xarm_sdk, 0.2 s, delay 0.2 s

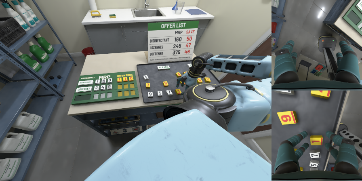R 182 -518 43, 0 0 -100, -88 47 0, 46, tips 19 -31 131, 19 31 131, -19 31 131, -19 -31 131. L 472 272 277, 0 0 -100, 0 -100 0, 112, tips 19 66 131, 19 -66 131, -19 -66 131, -19 66 131. Base. Head -40 54. Camera 108 -48 529, 45 -37 -81, -64 -77 0
right.set_servo_cartesian([181.8, -518.0, 43.1, 180.0, 0.0, -118.0])
right.set_gripper_position(348)
right.move_thumb(18.6, -31.1, 130.9)
right.move_index(18.6, 30.8, 131.1)
right.move_middle(-18.6, 30.9, 130.6)
right.move_ring(-18.6, -31.4, 130.9)
left.set_servo_cartesian([472.0, 271.8, 277.3, 180.0, 0.1, 0.0])
left.set_gripper_position(850)
left.move_thumb(18.6, 66.1, 131.0)
left.move_index(18.6, -66.1, 131.0)
left.move_middle(-18.6, -66.1, 131.0)
left.move_ring(-18.6, 66.1, 131.0)
base.move(0.0, 0.0, 0.0)
head.move(-40.0, 54.3)

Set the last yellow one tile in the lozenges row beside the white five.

right.set_servo_cartesian([181.2, -519.8, 26.0, 180.0, 0.0, -118.0])
right.set_gripper_position(350)
right.move_thumb(18.6, -31.2, 130.8)
right.move_index(18.6, 31.1, 131.1)
right.move_middle(-18.6, 31.2, 130.6)
right.move_ring(-18.6, -30.8, 130.3)
left.set_servo_cartesian([472.0, 271.7, 277.2, 180.0, 0.1, 0.0])
base.move(-0.1, -0.1, 0.0)
